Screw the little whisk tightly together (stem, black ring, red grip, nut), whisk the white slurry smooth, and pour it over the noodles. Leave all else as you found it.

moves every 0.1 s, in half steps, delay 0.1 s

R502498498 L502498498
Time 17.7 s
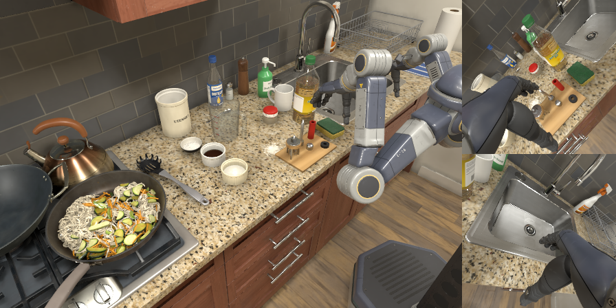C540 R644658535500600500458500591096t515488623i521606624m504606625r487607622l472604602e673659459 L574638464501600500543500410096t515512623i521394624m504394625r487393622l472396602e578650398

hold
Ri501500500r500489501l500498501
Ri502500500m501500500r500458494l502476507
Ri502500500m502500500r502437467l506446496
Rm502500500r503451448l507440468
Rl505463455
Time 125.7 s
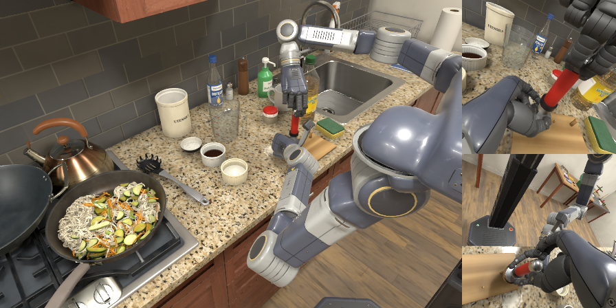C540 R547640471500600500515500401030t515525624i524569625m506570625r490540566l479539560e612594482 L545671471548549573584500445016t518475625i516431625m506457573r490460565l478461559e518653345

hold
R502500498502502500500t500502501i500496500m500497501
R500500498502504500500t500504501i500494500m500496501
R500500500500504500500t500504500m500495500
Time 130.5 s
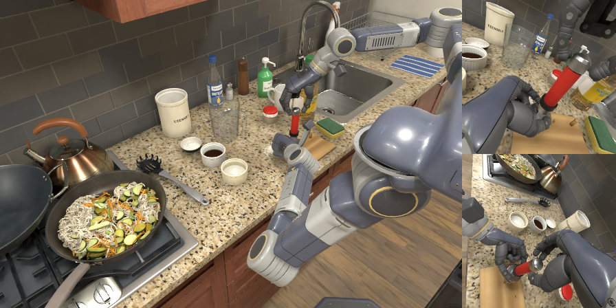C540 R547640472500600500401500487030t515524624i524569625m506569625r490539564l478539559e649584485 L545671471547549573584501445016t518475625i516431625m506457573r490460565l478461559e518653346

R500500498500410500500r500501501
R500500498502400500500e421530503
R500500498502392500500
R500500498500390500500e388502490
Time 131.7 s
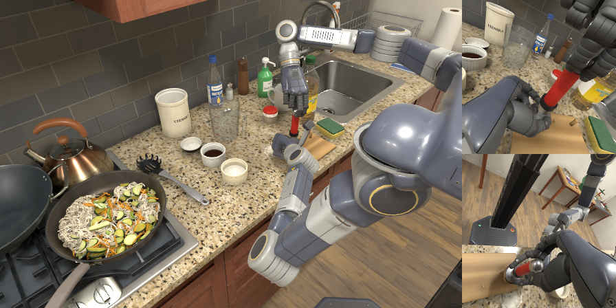C540 R547640471500600500517500401030t515524624i524569625m506569625r490540566l478539560e612593482 L545671471547549573584500445016t518475625i516431625m506457573r490460565l478461559e518653345

R500500500500502500500
R500500500500504500500t500505500i500495500m500495500
R500498498500506500500t499500500i500495500m500495500
R502498498500508500500t500499500i500495500m500499500
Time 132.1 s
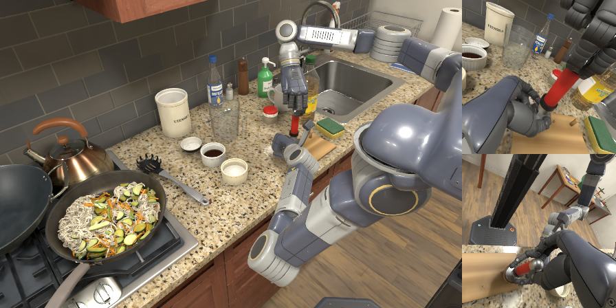C540 R547640472500600500515500401021t515528625i524565625m506565626r490540566l478539560e612593482 L545671471547549573584500445016t518475625i516431625m506457573r490460565l478461559e518653345

R502500498500518500500i500495500
R500500500500550500500t500503500i500499500m500498499e546502515
R502500500502584500500t501513497i499495498m500493497r500500499l501501499
R502500500500598500500t502521494i498492497m499489496r500500497l501500497
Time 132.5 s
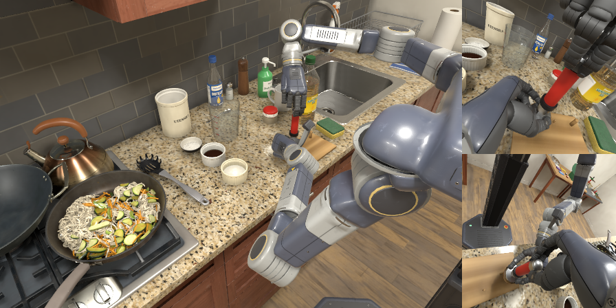C540 R546640471500600500495500400020t515527625i524561626m506564626r490540566l478539560e618594484 L545671471548549573584500445016t518475625i516431625m506457573r490460565l478461559e518653345

R502498500500600502500t503526491i498488495m499485494l501500497e602506510
R500498500500602502500t503527489i498487494m499484493r500500497l501500497e592488505
R500498500500602502500t503528489i498486495r500500497l501500497
R500498498500594502500i497487495e567454495
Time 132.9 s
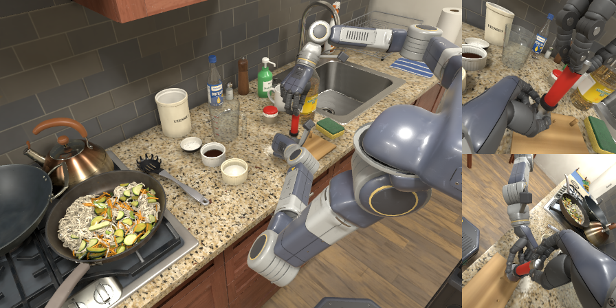C540 R547640472500600501428501430016t515530624i524560625m506563626r491540562l479539556e639594486 L545671471547549573584500445016t518475625i516431625m506457573r490460565l478461559e518653345

R500498498500584502500t503527489m500484493r499500497l500500498e544418492
R500498500500578500500
R500498500500572500500r500501497l500501498e503430490
R502498498500568500500e494476497
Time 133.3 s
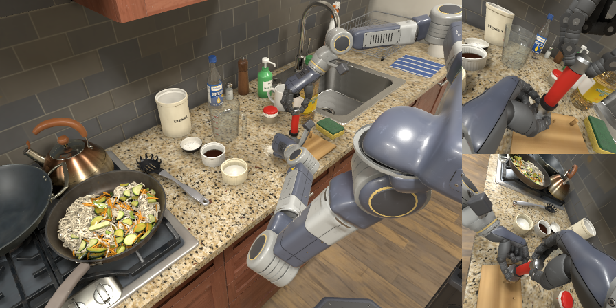C540 R547640472500600500401500489016t515531624i524560625m507563626r490540559l479539554e649579485 L546671471547549573584501445016t518475625i516431625m506457573r490460565l478461559e518653346

R502498498500570500500t502520493i498490496m499487494r500501498l500501498e485518506
R500498500500578500500t502518494m499487495r499501499l500501499e467520507
R500498500502584500500t502522492i498489496m499486494r499501499
R500498500502590500500t502525490i498488495m499485493r500501499l500501499
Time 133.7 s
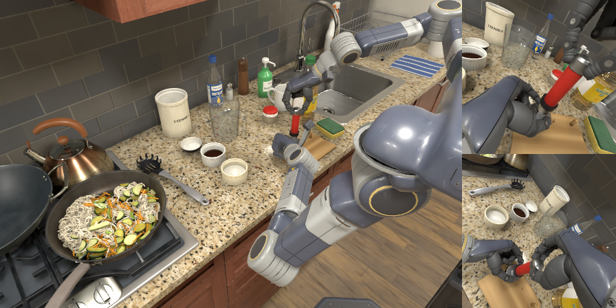C540 R547640472500600500409500542016t515530624i524560625m506563626r490541557l479540551e645579485 L546671471547549573584501445016t518475625i517431625m506457573r490460565l478461559e518653345

R500498500500598500500t501519494i498490497m499488495r500502499e404484494
R500498500500602500500t501520493m499487494
R500498498500602500500t501519494m500488495e394496481
R502500498500600500500
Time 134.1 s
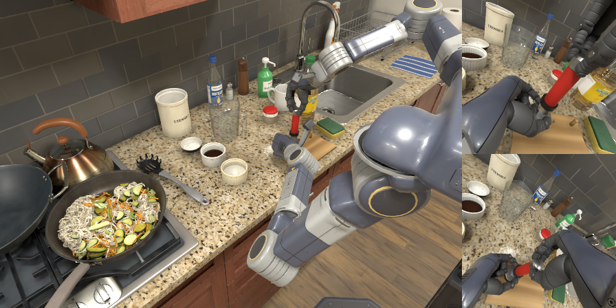C540 R546640472500600500460500591016t516530624i523560625m506563626r490543556l478541551e626576484 L546671471547549573584501445016t518475625i517431625m506457573r490460565l478461559e518653346

R504500499500598500500e412486467
R504498499500588498500e427460461
R504498499500570498500e443458462
R502498498500540500500i499491497
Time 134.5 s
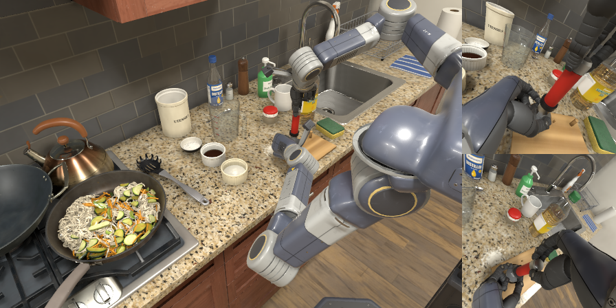C540 R546640472500600500531500595016t515530624i523560625m507563626r490543556l478541551e607573477 L545671471548549573584500445016t518475625i517431625m506457573r490460565l478461559e518653345

hold
Rt501522492i498489496m499486494
Rt501525490i498488495m499485493
Rt501520493i498491497m499488495
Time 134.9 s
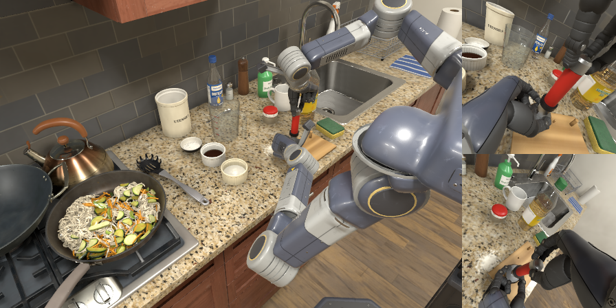C540 R546640472500600500547500588016t515530624i524560625m507563626r490543556l478541551e603570475 L545671471548549573584500445016t518475625i517431625m506457573r490460565l478461559e518653345

R502498498500494500500t500507498i499497499m500496498
R502498498500484500500t500499500i500501500m500501500e510488501
R502498500500450500500t500498500i500502500m500502500
R502498500500416500500t499497500i500503500m500503500e560474519
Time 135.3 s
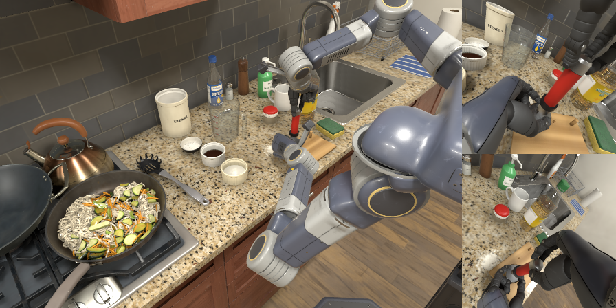C540 R546640472500600500542500591018t516529624i524561625m507564626r490543556l478541551e604569475 L545671471548549573584500445016t518475625i517431625m506457573r490460565l478461559e518653345

R504498499500402500500t499496500i500504500m500504500
R504500499500400500500t499495500i500507500m500505500r500498504l500499503
R500500498500398500500t499498500m500503500e604520533
R500500498500398502500r500498507l501498506e611548532
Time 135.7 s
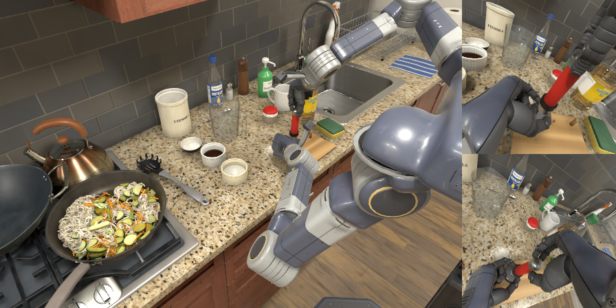C540 R547640472501600500474500597028t515524624i524566625m506568626r490543557l478541551e620565480 L546671471547549573584500445016t518475625i516431625m506457573r490460565l478461559e518653345

R502498500500404502500t500501500r500500504l500499503e606556523
R502498500500410502500i499500500r500500504
R500498500500416500500l500500502
R498498500500424500500r500500502
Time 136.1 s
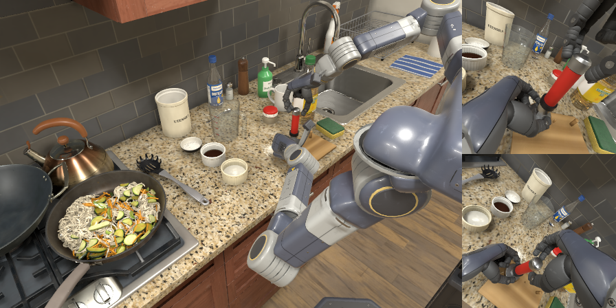C540 R547640471500600500416500554030t515524624i524570625m506569626r490541563l478539556e642575485 L546671471547549573584500445016t518475625i516431625m506457573r490460565l478461559e518653345

R500500500500428502500r500500502
R500500500500428500500l501500502
R502500500500426500500r500499501e499540504
R500500500500424500500
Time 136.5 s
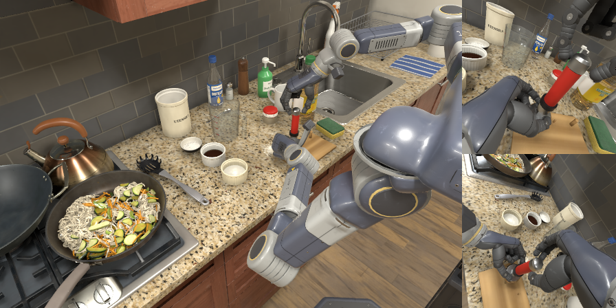C540 R547640471500600500400500500030t515524624i523570625m506569626r490541566l478539558e649583485 L546671471547549573584500445016t518475625i516431625m506457573r490460565l478461559e518653346

R500500500500416500500
R500502498500406500500e441546506
R500500498502400500500
R500498498502398500500e409516497
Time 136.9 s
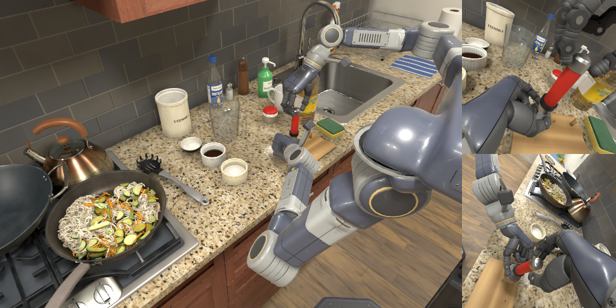C540 R547640472500600500419500441030t515524624i523570625m506569626r490540566l479539559e642594486 L546671471547549573584501445016t518475625i516431625m506457573r490460565l478461559e517653346

R500500498500398498500
R500500498500400498500e395488483
R500500498502412500500
R500498498502430500500
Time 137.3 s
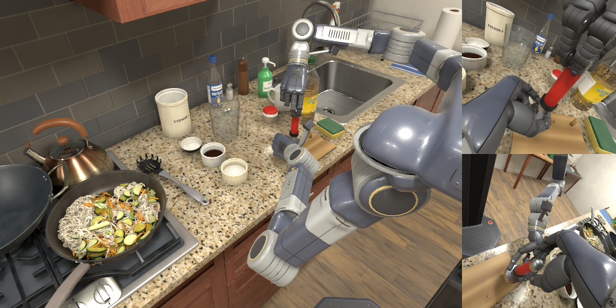C540 R547640472500600500483500401030t515524624i523570625m506569626r490540566l479539559e621595484 L545671471547549573584500445016t518475625i516431625m506457573r490460565l478461559e518653345

R502500498500460498500
hold
R502500500502498500500
hold
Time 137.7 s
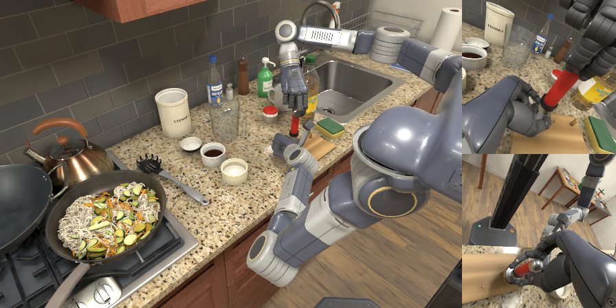C540 R547640471500600499517499401030t515524624i523570625m506569626r490540566l479539559e612594482 L545671471548549573584500445016t518475625i516431625m506457573r490460565l478461559e518653345

Rt500504500i500496500m500495500
R502500500500502500500t500505500i500495500m500494500
R502500500500504500500i500495500m500494500
R500500498500504500500t500504500i500495500
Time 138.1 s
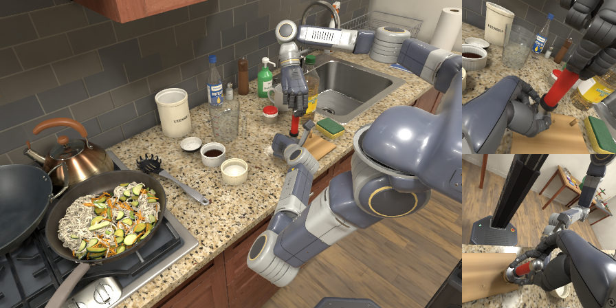C540 R547640472500600500517500401024t515527624i523566625m506566626r490540566l479539559e612594482 L545671471547549573584500445016t518475625i516431625m506457573r490460565l478461559e518653345

R500500498500504500500t500499500i500495500m500499499
R500500498500508500500i500494500e504492503
R502500500500518500500t501511497i500496498m500493497r500500499l500500499e515494506
R502500500502550500500t502521494i499493497m499489497r500500497l500500497
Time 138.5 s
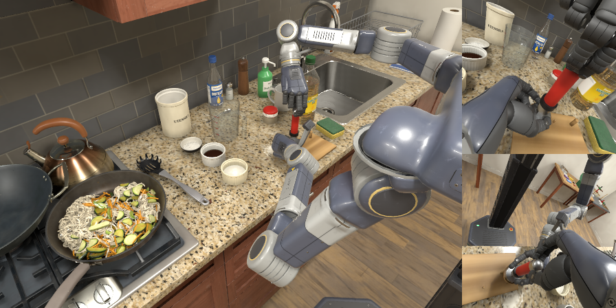C540 R547640471500600500512500401021t515527625i524562626m507564625r490540566l479539559e613593482 L545671471547549573584500445016t518475625i516431625m506457573r490460565l478461559e518653346

R500500500502584500500m499491497
R502498500500598502500t502521493i498491497m499490496r500500497l501500497e596512518
R502498500500602502500t503523492i498489496m500488495r500500497
R500500498500602502500t503525490i498488495m500487494r500500497l501501498e592488505
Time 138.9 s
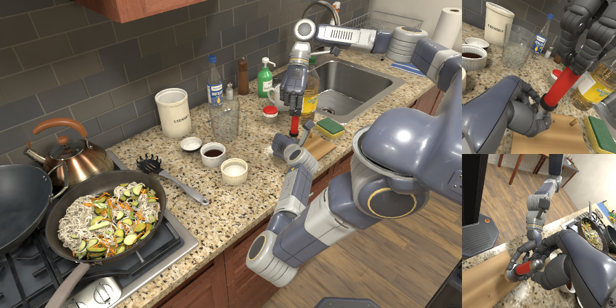C540 R547640472500600501459501409017t515530624i524562625m506563625r490540563l479539556e629595486 L545671471547549573584500445016t518475625i516431625m506457573r490460565l478461559e518653346

R500500498500600502500t503528489i497486495m500485494r500500497l500500498
R500498500500592502500i497487495r500500497l500500498e561458497
R500498500500584502500t503527489l500500498e537428493
R500498500500578500500m499485493r500501498l500501498e518412490
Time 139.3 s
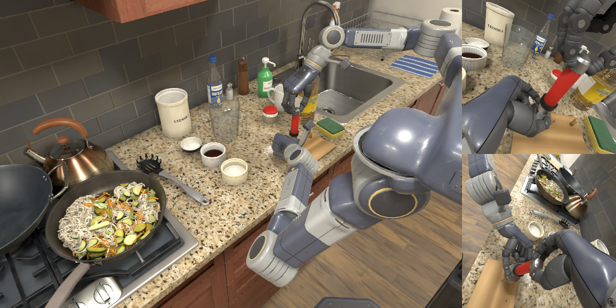C540 R547640472500600501408500460016t515531624i524562625m506563626r490540559l479540554e646590486 L545671471547549573584500445016t518475625i516431625m506457573r490460565l478461559e518653346

R502498498500572500500t503524491i498488496m499487494e501432490
R500500498500568500500t502519494i498490497m499489496r500501498l500501499e494476497
R500500500498572500500r499501499l500501499e483518506
R500500500498580500500e463520507
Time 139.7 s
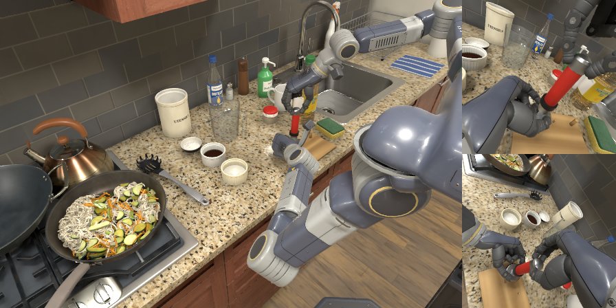C540 R547640471500600501401500515016t516531624i524562625m506563626r490541557l479541552e648577484 L546671471548549573584500445016t518475625i516431625m506457573r490460565l478461559e518653346

R500500500500586500500r500502499
R500500500502592500500t501520493i498489496m500489495
R500500500500598500500t501523491i498487495m500488494e402488494
R500500502500602500500t501520493i498489496m501489495
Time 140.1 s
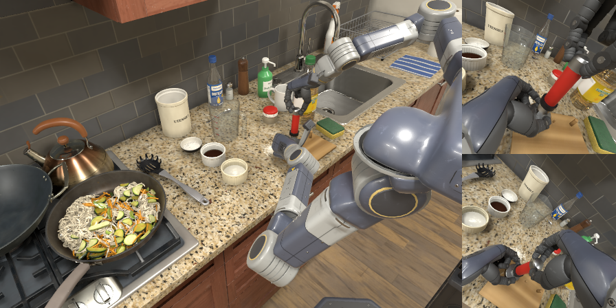C540 R547640472500600500429500571016t516531624i524562625m505563626r490543556l478541551e637578485 L546671471547549573584501445016t518475625i516431625m506457573r490460565l478461559e517653346

R502500502500602500500t501519494i498490497m501490496e396500481
R504500499500602500500e403494474
R504500499500598498500t501522492i498489496m499489495e410470463
R504500501500586498500t501523492e429460462
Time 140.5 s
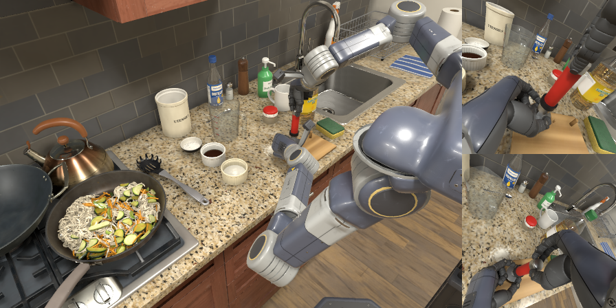C540 R546640472499600500499500600017t516530624i524562625m507563625r490543556l478541551e615577481 L546671471548549573584500445016t518475625i516431625m506457573r490460565l478461559e518653346

R502498500502566500500t501520493i498490497m500490496e450470469
R504498501502536500500i498491497
R504498499500512500500
hold
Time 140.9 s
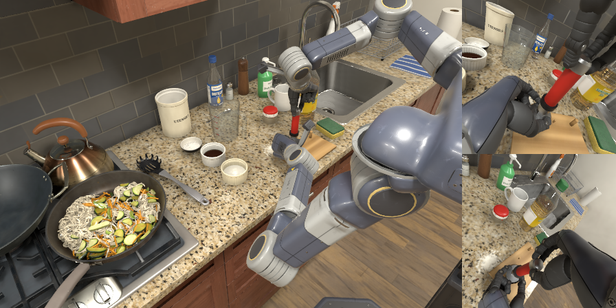C540 R546640472500600501546499589017t515530624i524562625m506563625r490543556l478541551e603571475 L545671471548549573584500445016t518475625i517431625m506457573r490460565l478461559e518653346

Rt501521493i498490497
R502500500500498500500t501516495i499492497m499492497
R502500500500494500500t500505499i500498499m500498499
R502500500500480500500t500499500i500501500m500501500
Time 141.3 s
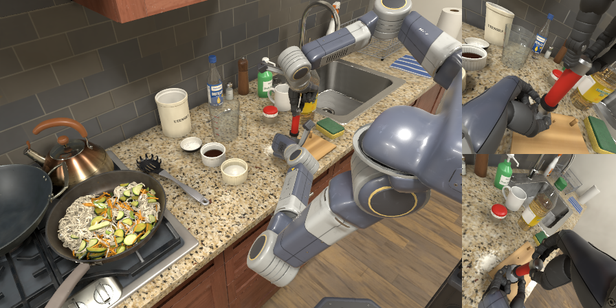C540 R547640472500600500547500588017t515530624i524562625m506563625r490543556l478541551e603571475 L545671471548549573584501445016t518475625i517431625m506457573r490460565l478461559e518653345

R502500500500444500500t500498500i499503500m501502500e535480511
R502500500500412500500t499497500i499504500m500504500
R502498498500398500500t499496500i500505500m500505500e583476524
R502498498500394500500t499496500i500504500r500497503l501498503
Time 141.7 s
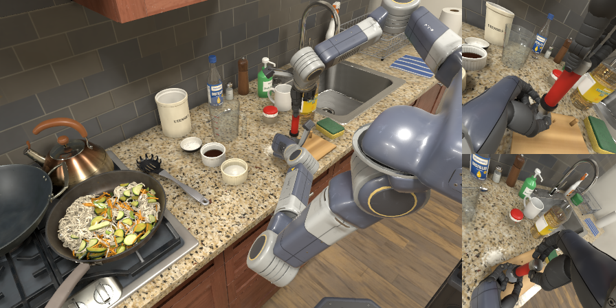C540 R546641472500600500509500600023t516527625i523565625m507565626r490543556l478541551e611568478 L545671471548549573584500445016t518475625i516431625m506457573r490460565l478461559e518653345

R500500498500392500500t499498500i500503500r500498506l500498505e609520530
R500500498500394502500r500499504l500499504
R500498498500404502500r500500503l500500502e602542519
R500498498498412502500t500501500r500500502l500500502
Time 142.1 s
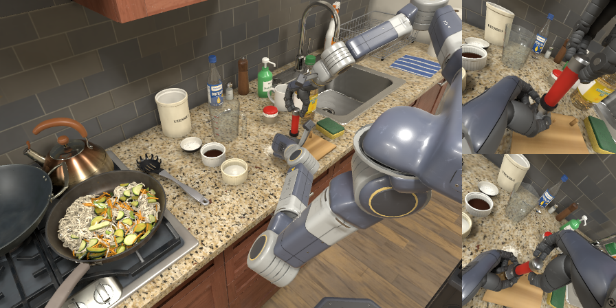C540 R547641472501600500435500576030t515524625i523569625m506569626r490541561l478540555e634570483 L546671471547549573584500445016t518475625i516431625m506457573r490460565l478461559e518653346

R500498498498418500500
R498498500500426502500r500500502
R498498500500428502500r500500502l501500502
R500498502500428502500
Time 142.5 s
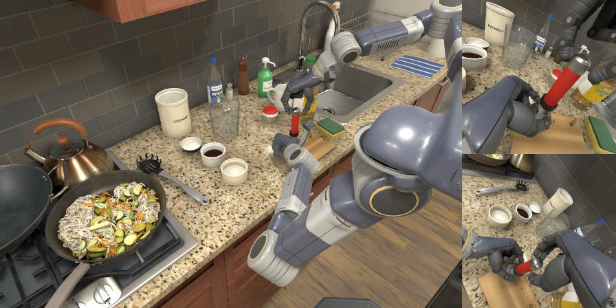C540 R547640471501600500403501523030t515524625i523569625m506569626r490541563l478539557e648577485 L546671471547549573584500445016t518475625i516431625m506457573r490460565l478461559e518653345

R500498502502426500500r500500502
R500500498502424500500l500500501e479558507
R500502498500414500500
R500500498500404500500e439542503
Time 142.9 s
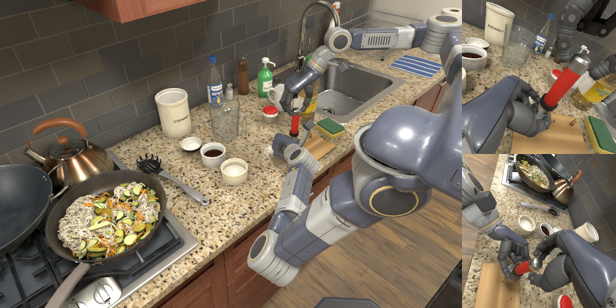C540 R547640472500600500405500468030t515524625i523569625m506569626r490541565l479539559e648590486 L546671471547549573584500445016t518475625i516431625m506457573r490460565l478461559e518653345

R500500498500398500500
R500500498502396500500e404506496
R500500498502404500500
R500498500502418498500
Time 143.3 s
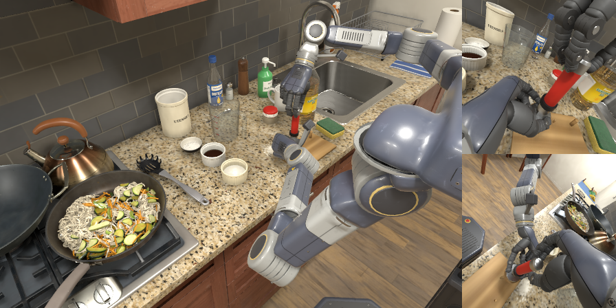C540 R547641472500600500453500412030t515524625i523569625m506569626r490541566l479539559e631596486 L546671471547549573584500445016t518475625i516431625m506457573r490460565l478461559e518653345

R500498498500448498500e443486488
R502500498500480500500
hold
hold
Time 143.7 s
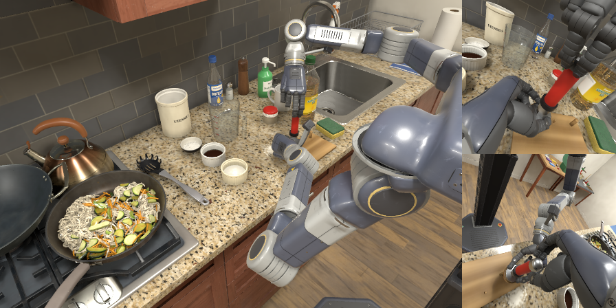C540 R547640472500600499492499400030t515524625i523569625m506569626r490541566l479539559e619595484 L545671471548549573584500445016t518475625i516431625m506457573r490460565l478461559e518653345

hold
hold
Rt500505500i500496500m500494500
R500498498502502500500
R500498498502504500500t500505500i500496500m500494500
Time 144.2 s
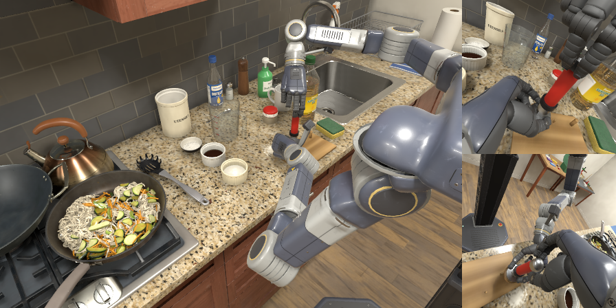C540 R547640472500600500492500400027t515526625i523568625m506568626r490541566l479539559e619595484 L545671471547549573584500445016t518475625i516431625m506457573r490460565l478461559e518653345

R500500500500506500500t500505500i500496500
R500500500500510500500t500500499i500496500m500499499
R502500500500518500500t500499500i500496500
R502500500500552500500t500508498i500498499m500494498
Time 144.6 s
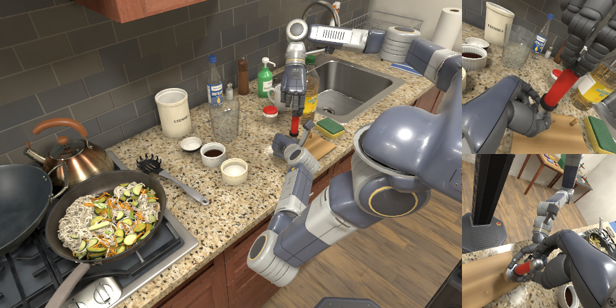C540 R547640472500600501487500401020t515529625i524563625m507565626r490541566l479539559e620595484 L546671471547549573584500445016t518475625i516431625m506457573r490460565l478461559e518653345

R502500500500586500500t502520494i499493497m499489496r500500498l500500498e585506512
R502500500500602500500t503529490i498489496m499484494r500500497
R502498500500604502500t503529488i498487495m499483492l501500497e591484503
R502498500500598502500r499500497
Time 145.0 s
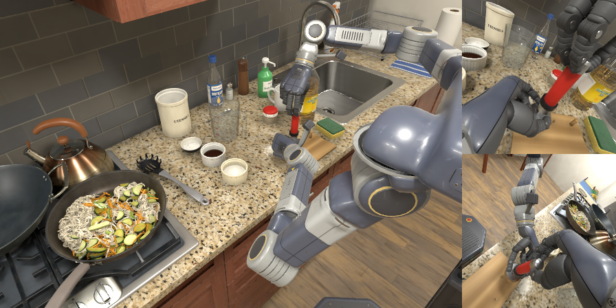C540 R547641472501600501437501423016t515532624i524562625m506564626r491541564l478539558e636596486 L546671471548549573584500445016t518475625i516431625m506457573r490460565l478461559e518653345

R500498500500592502500r499500497l501501498e559438494
R500498500500584502500t503527489m498482492l500500498 Li499500500
R502498498500574502500r500501497l500500498 Lt497500499
R502498498500568500500e497438492
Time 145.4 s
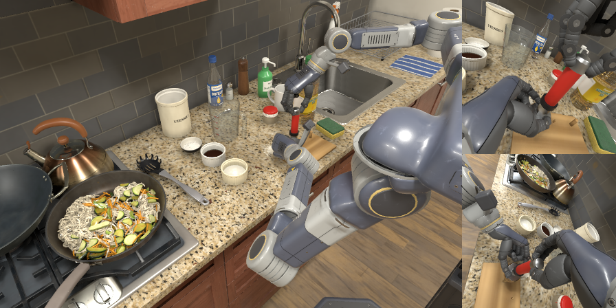C540 R547641472500600500402500481016t515532624i524561625m506564626r490540561l479540555e649584485 L546671471548549573584500445016t519475625i516431625m506457573r490460565l478461559e517653346

R500500498500568500500r500501497l500501498e484474498 Lt497499500
R500500498500572500500e475502505 Lt497495499i499504499m500500499r500500499l501499499
R502498500500576500500 Lt498490498i500508498m500500497r500500497l501499498
R500498500500584500500t502527489i498488496r500501498l500501498 Lt498488497i500510498l501499497
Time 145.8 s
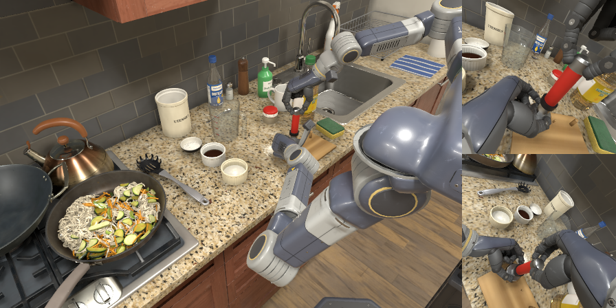C540 R547641472500600500406500533015t515532624i524561624m505564626r490541557l478541553e647577485 L546671471548549573584501445016t518475624i516431625m506457573r490460564l479461559e518653346

R500500498500594500500e415480498 Lt498489498m500500497r500500497
R500500498500602500500 Lt498490498i500508499m500500497r500500497l500500498
R500498500500604500500e391492485 Lt498492498i500507499m500500497l500500498
R502498500500606500500 Lt497494499i499505499m500500497r500499497l500500498
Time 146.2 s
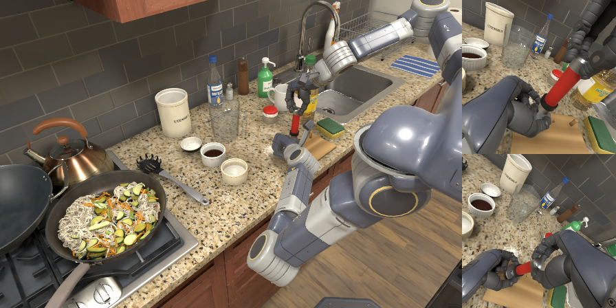C540 R547641472500600500448500586014t512533624i524560624m504564626r490542556l478542551e630574484 L546671471548549573584501445015t518474624i517431625m506457569r490460561l479460555e518653346

R504498499500606498500t509527489r500501500e401508474 Lt497496499i499503499r500499498l500499498
R504500499500596498500e414484466 Lt497497499i498502499r500499500l500499500
R504498499502582498500e431462460 Li498501500m500500502r500500502l500500501
R504498499500556500500t512527489m501481491e458468470 Lt498498500m500500503r500500503l500501502
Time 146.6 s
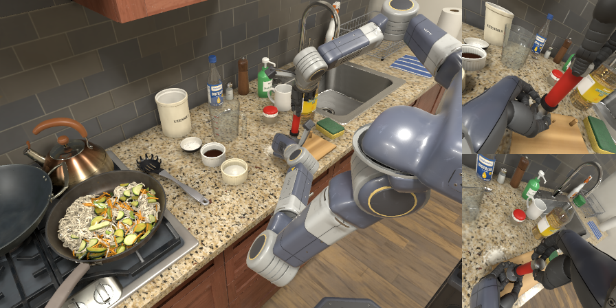C540 R547641472500600500522500597014t509533623i525559624m505564626r490543556l478542551e609573478 L546671471548549573583501445016t517475624i517431625m507457566r490459558l478459553e518653346

R504498499500524500500 Li498500500m500500503r500500503l501501502
Lm500500503l501501502
Lr500500502l500500502
Rt512526489m499482491 Lt498499500i498499500m500500502
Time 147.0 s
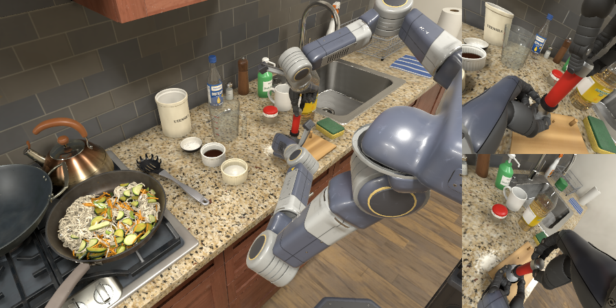C540 R547641472500600501546499589014t510533624i525559624m507564626r490543556l478542551e603569474 L546670471548549573583501445016t517475625i517431625m507457570r490459562l479460556e518653346

R502498498500496500500t506513496i498495498m499491496 L498512498r500501502l500500501
R502498498500492500500t499500500i500501500m499500500 L498514498m500500501
R502498500500464500500t500499500i500502500m500501500 Lm500500501l501500501
R504498501498424500500t500497500i500503500m501502500e554480518
